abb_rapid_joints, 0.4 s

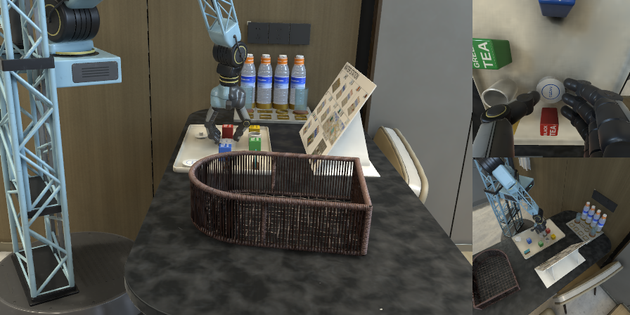R joints 68 48 39 128 -59 25 -129, 480 -248 40, 4 12 -99, -84 54 3, 40, tips 0 -33 176, 30 31 178, 0 30 178, -30 31 178. Torso joints 509. Base. Camera -353 -1631 523, 50 80 -33, 85 -53 2
MoveAbsJ [67.8,48.2,38.7,127.8,-58.6,24.8,-129.4], vmax, fine, tool0;
g_MoveTo 40.0;
Set_thumb [0.0,-33.0,175.8];
Set_index [30.3,30.8,177.7];
Set_middle [0.0,30.3,177.7];
Set_ring [-30.3,30.7,177.7];
Set_torso [509.3];
Set_base [0.0,0.0,0.0];

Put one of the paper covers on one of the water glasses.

MoveAbsJ [67.4,48.3,38.2,127.7,-59.1,24.5,-129.0], vmax, fine, tool0;
g_MoveTo 33.9;
Set_thumb [0.0,-25.7,175.9];
Set_index [30.3,24.0,177.7];
Set_middle [0.0,31.2,177.9];
Set_ring [-30.3,23.9,177.7];
Set_base [-0.2,0.0,0.0];
